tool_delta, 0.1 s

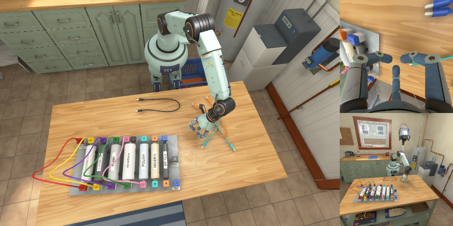R 185 843 303, -32 94 -13, 92 28 -27, 20, tips 0 -18 133, 16 9 133, -16 9 133. Base. Camera 937, 4 90 44, 100 -4 0

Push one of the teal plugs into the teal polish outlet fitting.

R490515515489508524499t500500501i500500500m499500500 B500500500
